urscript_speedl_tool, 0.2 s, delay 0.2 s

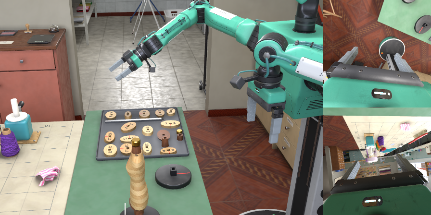R -209 604 1590, -80 52 -29, 35 0 -94, 110. L 256 487 880, 0 100 0, -26 0 97, 110. Base. Camera 1714, 0 44 90, 100 1 0

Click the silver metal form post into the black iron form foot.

speedl(in_tool([0.146, -0.103, -0.008, 0.32, 0.46, 0.28]), a=5) # right
rq_move(0) # right
speedl(in_tool([0.000, 0.000, 0.000, 0.00, 0.00, 0.00]), a=5) # left
rq_move(0) # left
set_base([0.000, 0.000, 0.00])
